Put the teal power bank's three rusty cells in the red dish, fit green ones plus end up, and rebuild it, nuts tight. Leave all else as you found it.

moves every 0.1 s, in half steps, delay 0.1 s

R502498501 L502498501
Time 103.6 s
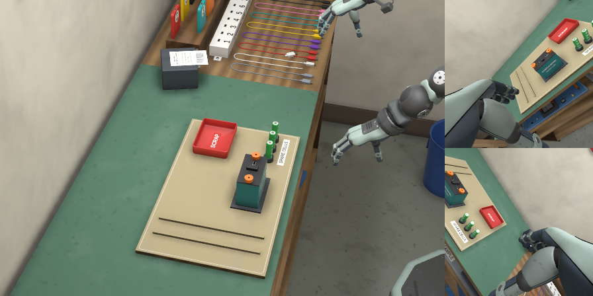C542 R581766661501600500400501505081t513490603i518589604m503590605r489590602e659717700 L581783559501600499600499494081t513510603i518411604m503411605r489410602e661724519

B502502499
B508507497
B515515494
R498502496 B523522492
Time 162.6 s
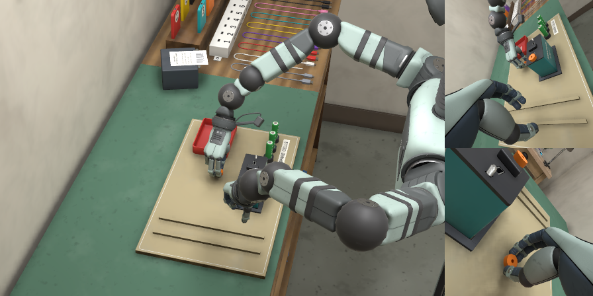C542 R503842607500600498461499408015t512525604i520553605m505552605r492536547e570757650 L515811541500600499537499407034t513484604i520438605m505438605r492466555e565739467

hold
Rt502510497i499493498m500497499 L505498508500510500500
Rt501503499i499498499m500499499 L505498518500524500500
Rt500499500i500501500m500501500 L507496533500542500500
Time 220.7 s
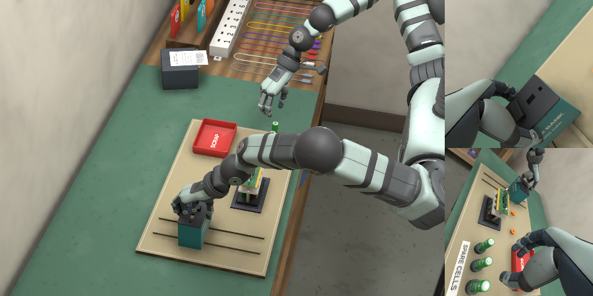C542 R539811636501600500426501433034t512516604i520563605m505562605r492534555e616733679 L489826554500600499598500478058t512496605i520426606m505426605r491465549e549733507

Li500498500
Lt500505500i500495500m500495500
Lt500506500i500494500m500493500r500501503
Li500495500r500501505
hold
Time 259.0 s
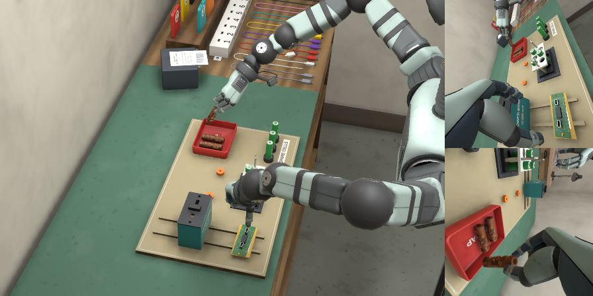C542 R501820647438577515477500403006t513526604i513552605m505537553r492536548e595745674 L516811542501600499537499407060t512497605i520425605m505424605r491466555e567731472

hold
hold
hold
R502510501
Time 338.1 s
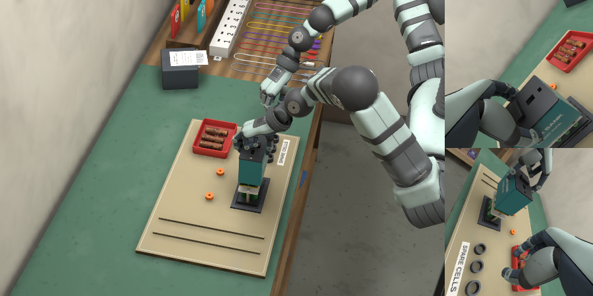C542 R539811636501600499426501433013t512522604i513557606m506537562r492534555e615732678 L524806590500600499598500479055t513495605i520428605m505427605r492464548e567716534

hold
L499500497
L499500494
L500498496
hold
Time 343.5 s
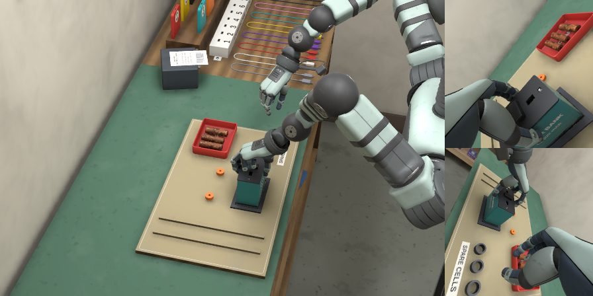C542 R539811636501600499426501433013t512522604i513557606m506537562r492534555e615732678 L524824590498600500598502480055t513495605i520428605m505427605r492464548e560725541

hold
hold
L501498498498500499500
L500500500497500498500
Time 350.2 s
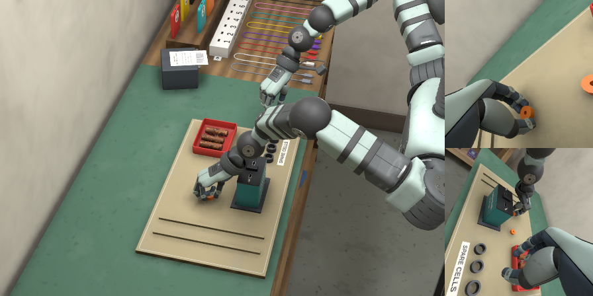C542 R539811636501600499426501433013t512522604i513557606m506537562r492534555e615732678 L497842585500600500599500512017t512475604i520446606m505446605r492466555e550745547

L501494498
L501484498t501491498i499506498r500500497
L504466498t501494499i499505499m500502500
L504442498m500501500r500500498
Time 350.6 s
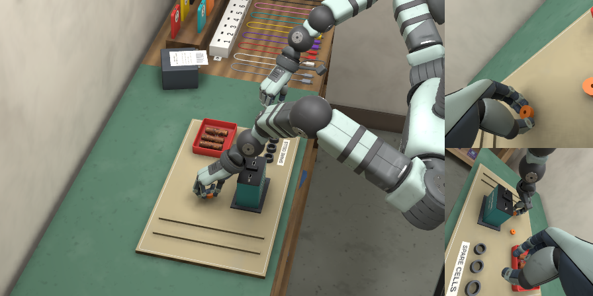C542 R539811636502600499426501433013t512522604i513557606m506537562r492534555e615732678 L497838585500600500599500512016t512475604i520446605m505447604r492466552e551743546

L505420496r500500498
L510406495r500500498e521446478
L524406492500494500500r500499498e524446480
L552426485500480500500
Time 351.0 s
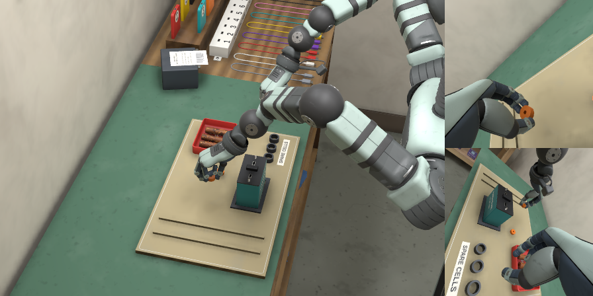C542 R539811636502600499426501433013t512522604i513557606m506537562r492534555e615732678 L500820584500600500599500513016t512475605i520446606m505447605r492466550e556731542

L576452481500466500500
L587478479500462500500t502493498m500502499r500499499
L581494480500466500500t502492497i499506498
L560502484499474497500t502491497m500503499r500499499
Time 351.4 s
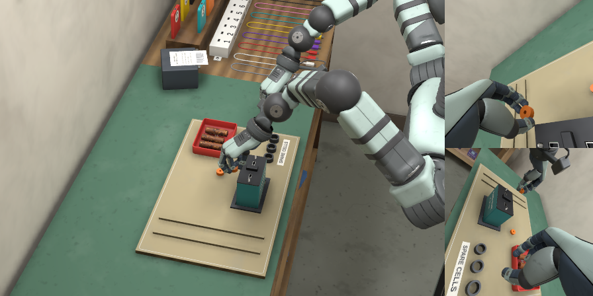C542 R539811636501600499425501433013t512522604i513557606m506537562r492534555e615732678 L516813580499600500593501537016t513475604i520446606m505447604r492465549e563724544

L536508487499482497500t501492498r500499499
L520516491500490500500t501494499i499505499m500501500
L512518496
L507510497
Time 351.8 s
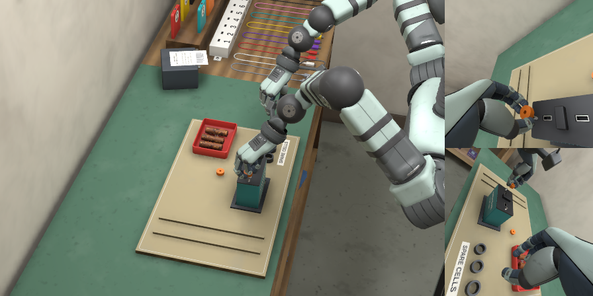C542 R539811636502600499426501433013t512522604i513557606m506537562r492534555e615732678 L521816579500600500589501545016t513475604i520446606m505447605r492464548e563725546

L504502498
hold
hold
L502500497
L502502497501500503500
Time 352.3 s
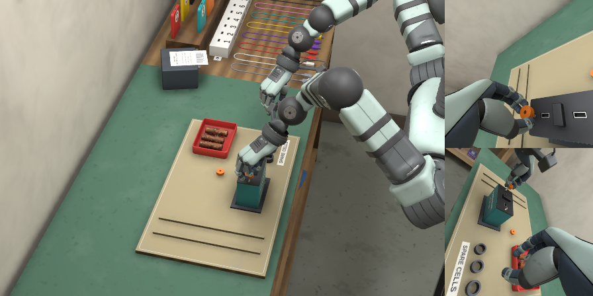C542 R539811636501600499426501433013t512522604i513557606m506537562r492534555e615732678 L522817579500600500589501545016t513475604i520446606m505447605r492464548e563725546

L504506498501500506500
L504508498
L502510497
L502508497
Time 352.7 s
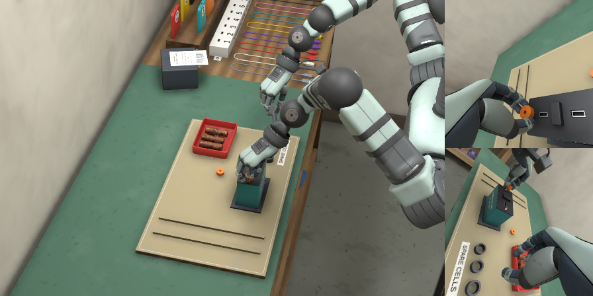C542 R539811636501600499426501433013t512522604i513557606m506537562r492534555e615732678 L522818579497600500589503545016t513475604i520446606m505447605r492464548e563726547

L501504498
hold
hold
L502500497500522500500
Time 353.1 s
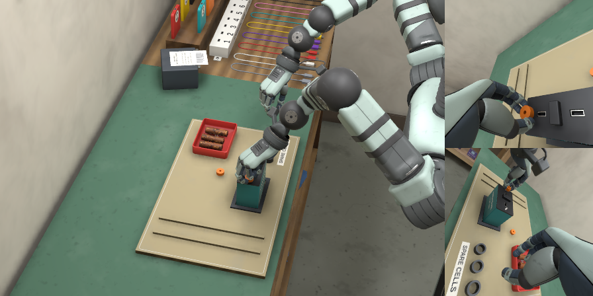C542 R539811636501600499426501433013t512522604i513557606m506537562r492534555e615732678 L522819579497600500589503545016t513475604i520446606m505447605r492464548e563726547

L502500497500550500500t501493498i499506498m500502499
L502500497498576499500t501492498
L501500498497592501500
L501500498499598502500r500500499e470496391
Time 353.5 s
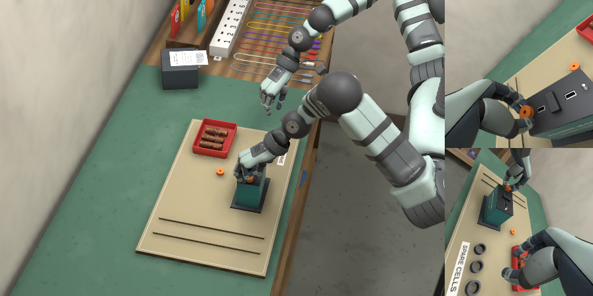C542 R539811636501600499426501433013t512522604i513557606m506537562r492534555e615732678 L522819579498600500600502496016t513475604i520446605m505447604r492464548e560722534

L502498497499598502500
L502500497497596501500
L501500498497598501500t501492498i499507498m500503499
L501500498497600501500t501490498i499508498m500504499
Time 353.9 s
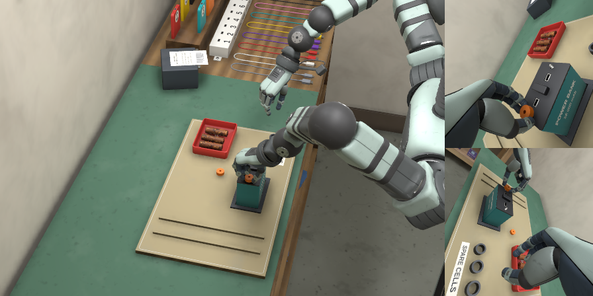C542 R539811636501600499425501433013t512522604i513557606m506537562r492534555e615732678 L521820579498600500566501424016t513474604i520446605m505447604r492464547e554725509

L501500498497602501500t501489497i499509498
L501500498497604501500
L503500499499604502500i499509497e476534497
L503500499499604502500
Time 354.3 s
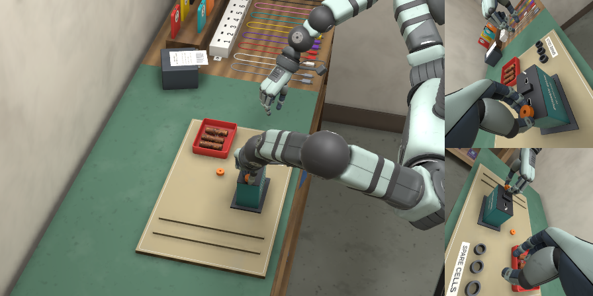C542 R539811636501600499425501433013t512522604i513557606m506537562r492534555e615732678 L521820579498600500505500400015t513474604i520446606m505447605r492464547e550732502

L503500499498604499500
L503500499497604501500
L504500498497602501500
L504500498497602501500
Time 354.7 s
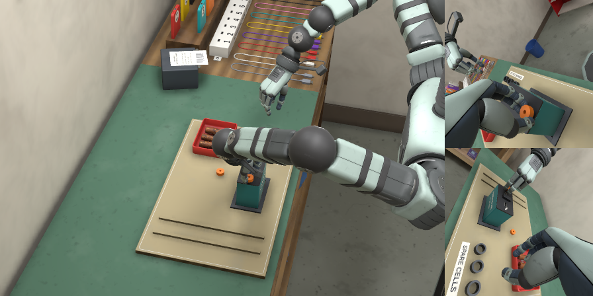C542 R539811636501600499426501433013t512522604i513557606m506537562r492534555e615732678 L521819579498600500434499425015t513474604i520446605m505447605r492464547e546736515

L504500498498602499500t501491498i499508498
L502500497498602499500t502489497
L502500497497602501500
L502500497499602502500
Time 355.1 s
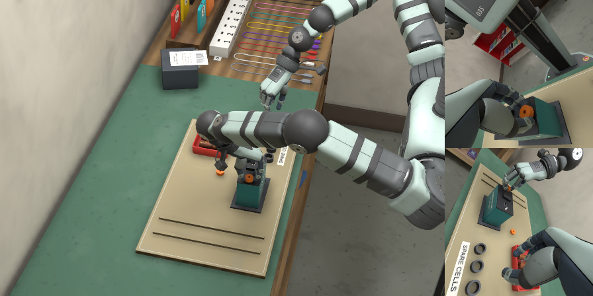C542 R539811636501600499426501433013t512522604i513557606m506537562r492534555e615732678 L521819580499600500400499501015t513474604i521446606m505447605r492464547e547742536

L502500497500602500500i498509497
L500500496498602499500
L500502496497600501500e530522569
L502502497499586502500e523522550
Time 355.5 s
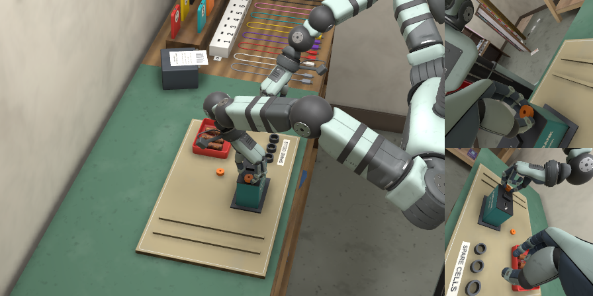C542 R539811636501600499426501433013t512522604i513557606m506537562r492534555e615732678 L521819580500600500422500562015t513474604i520446605m505447605r492464547e552747552

L500500496500566500500e513522532
L500500496500538500500
L500500496500514500500
hold
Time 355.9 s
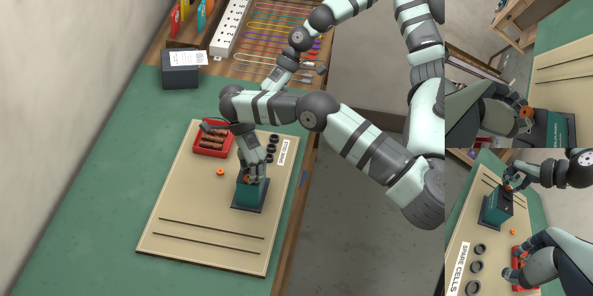C542 R539811636501600499426501433013t512522604i513557606m506537562r492534555e615732678 L521819580500600499446501584015t513474605i520446605m505447605r492464547e555749557

hold
L503500495502496501500t501494498i499505499m500502499
Lt500499500i500501500m500501500
L500498496502492501500t500501500i500499500m500499500
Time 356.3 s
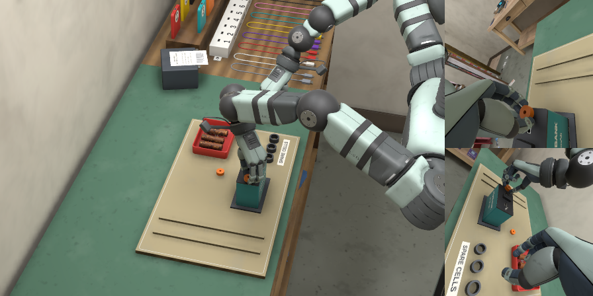C542 R539811636501600499426501433013t512522604i513557606m506537562r492534555e615732678 L521819580500600500446500584016t513475605i520446605m505447605r492464547e555748557

L500498496500484500500
L502498497500468500500i500499500m500499500
L502500497500450500500t501500500i500499500m500499500
L500500496503424499500t501504500i500496500m500496500
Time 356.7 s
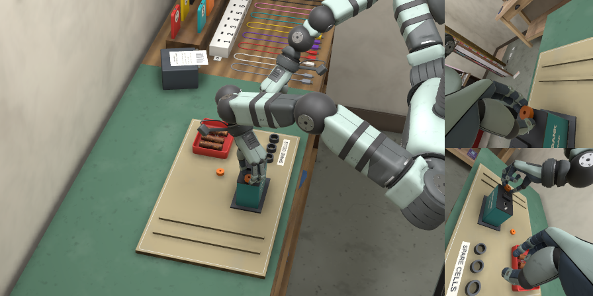C542 R539811636501600499426501433013t512522604i513557606m506537562r492534555e615732678 L521819580500600499428500569019t512476605i520444605m505445605r492464547e552748553

L500498496503404499500t500505500i500495500m500494500r500501503
L502498497500394500500i500497500m500495500r500502505
L504498498500392500500m500498500r500502506
L504498498501392498500r500501505
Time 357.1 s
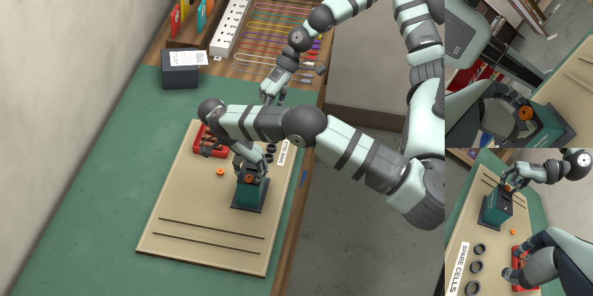C542 R539811636501600499426501433013t512522604i513557606m506537562r492534555e615732678 L521819579500600500400500491028t513481605i520440605m505439605r492466552e547745538

L502496497503394499500m500501500r500500504
L502498497502394501500
L504498498500394500500
L502498497501392498500
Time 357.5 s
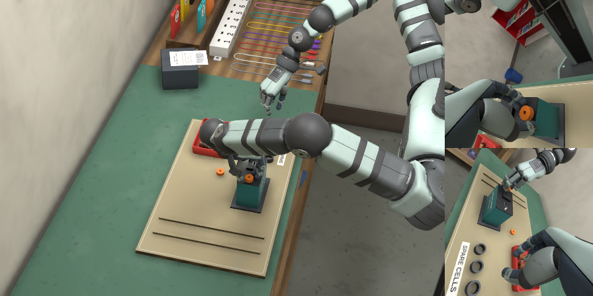C542 R539811636501600499426501433013t512522604i513557606m506537562r492534555e615732678 L521819579500600499430500429028t513481605i520440605m505440605r492466555e547736520

L501498498503392499500
L501498498502394501500
L502498497500394500500e524470458
L503498499501392498500
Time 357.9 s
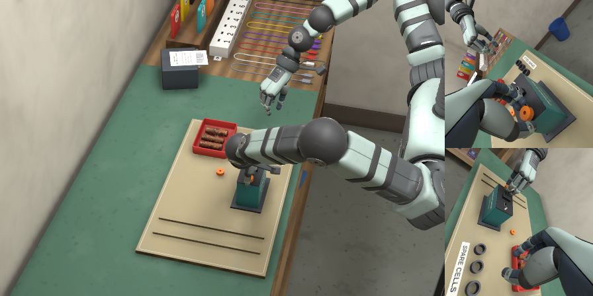C542 R539811636501600499426501433013t512522604i513557606m506537562r492534555e615732678 L522819579501600500512499401028t513481605i520440605m505440605r492466555e553728508

L503498499500392500500
L503498499500396500500
L502498501502398501500
L502498501502398501500
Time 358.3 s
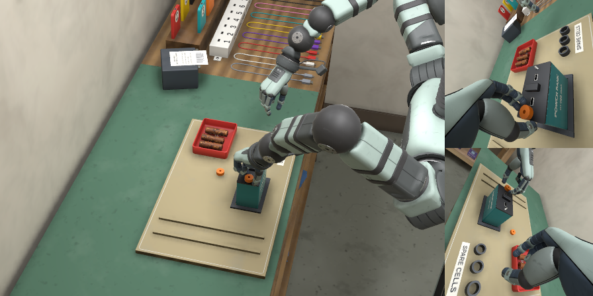C542 R539811636501600499426501433013t512522604i513557606m506537562r492534555e615732678 L522819578500600500572499431028t513481605i520440605m505440605r492466555e559720515

L502498501501396498500
L502498501501394498500
L500498500500392500500
L501500498500392500500
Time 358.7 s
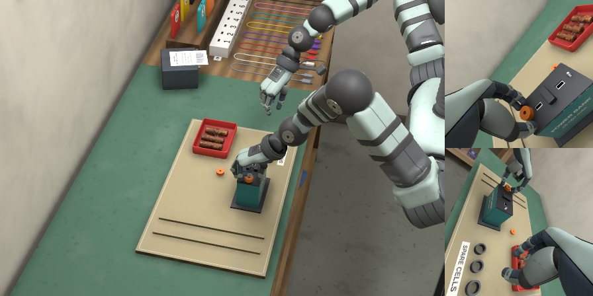C542 R539811636501600499426501433013t512522604i513557606m506537562r492534555e615732678 L522819579500600500600500501028t513481605i520440605m505440605r492466555e566718539

L501500498500392500500e504546583
L501500498500408500500e485552557
L502500497500430500500e480548539
L500500496500460500500
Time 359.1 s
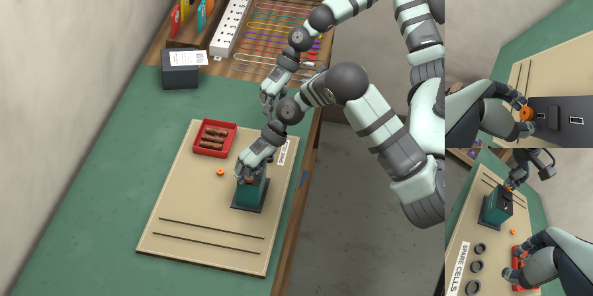C542 R539811636502600499426501433013t512522604i513557606m506537562r492534555e615732678 L522819579500600500575500566028t513481605i520440605m505440605r492466555e565728552

L502500497500486500500
hold
hold
Lt500498500i500502500m500501500
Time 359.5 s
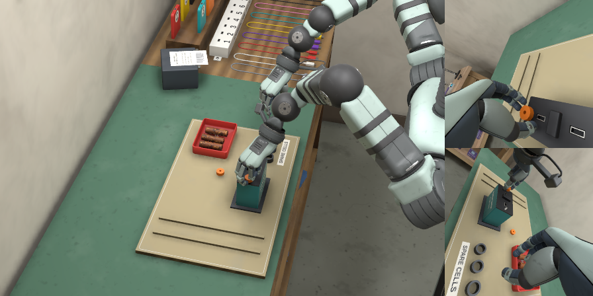C542 R539811636501600499426501433013t512522604i513557606m506537562r492534555e615732678 L522819579500600500573500568028t513481605i520440605m505440605r492466555e565729553

L499498497500500500500t500495500i500505500m500504500
Lt500494500i500506500m500505500
Lt500495500i500506500m500505500
Lt500496500m500505500
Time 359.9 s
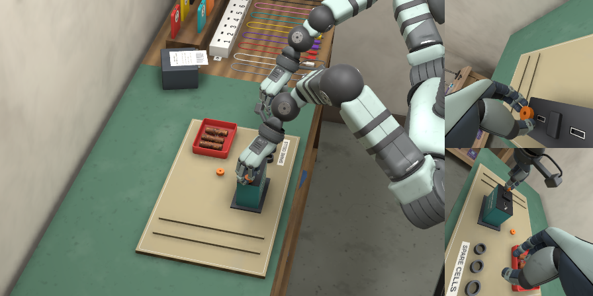C542 R539811636501600499425501433013t512522604i513557606m506537562r492534555e615732678 L522819579500600500573500568018t513476605i520446606m505445605r492466555e565729553

Lt500496499i499502499m500501499
Lt501492497i499504498m500503498r500500498
Lt501487496i499506498m500504498
L502498497500502500500t501488496r500500498
L502498497500518500500i499507498m500505498r500500498
L502500497502542501500r500500498
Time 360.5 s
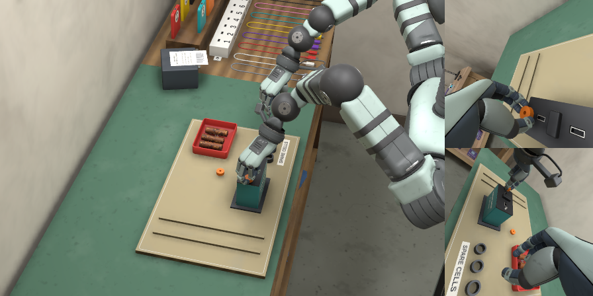C542 R539811636501600499426501433013t512522604i513557606m506537562r492534555e615732678 L522819579500600500577500564015t513474604i520446605m506446605r492466553e565728552

L500500496502572501500r500500498
L500500496500594500500r500500498
L500500496500606500500e479472406
L502500497502608501500r500500498
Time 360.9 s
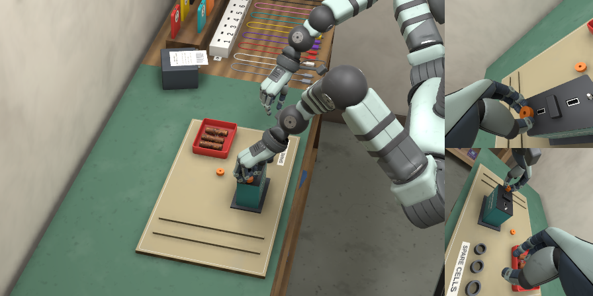C542 R539811636501600499426501433013t512522604i513557606m506537562r492534555e615732678 L522819579501600500600500505015t513474604i520447605m506446604r492466550e563721538

L500500496502606501500
L500500496499604502500t500489497r500499498e484496405
L499500497499604502500e490502423
L501498498499606502500
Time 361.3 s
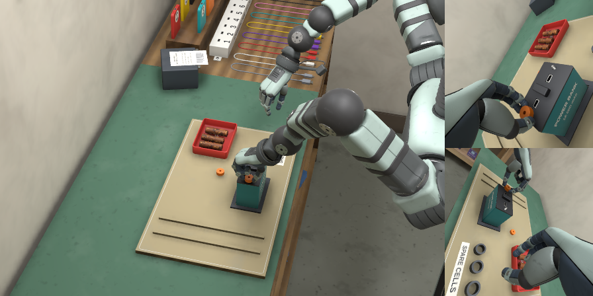C542 R539811636501600499425501433013t512522604i513557606m506537562r492534555e615732678 L522819579500600499575499433015t513474604i520447605m506446604r492465548e559720517

L499500497502606501500m499504499r500499499
L499500497502608501500
L499500497499610502500
L500500500499610502500
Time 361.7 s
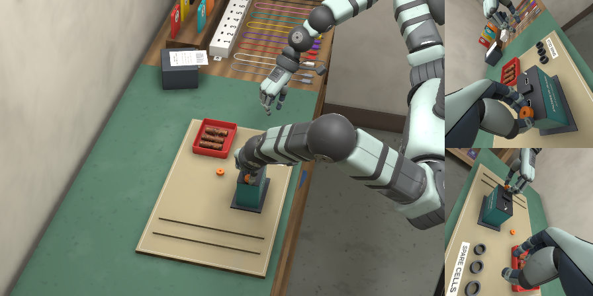C542 R539811636501600499425501433013t512522604i513557606m506537562r492534555e615732678 L521819579500600500505500400015t513474604i520446605m505446605r492464547e553727509

L500500500499610502500
L500500500499610502500
L500500500499610502500
L500500500497610501500
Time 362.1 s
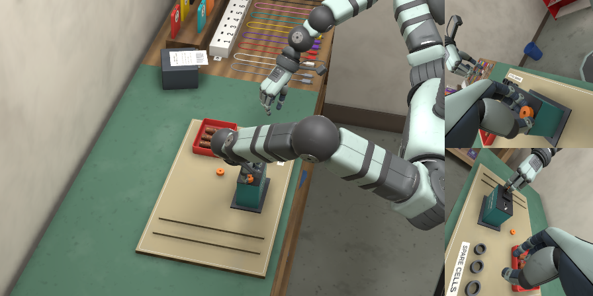C542 R539811636501600499426501433013t512522604i513557606m506537562r492534555e615732678 L521819579499600501431500428015t513474604i520446605m505446605r492464547e547735520

L502500501497610501500
L503500499497610501500
L503500499499610502500
L503500499499610502500
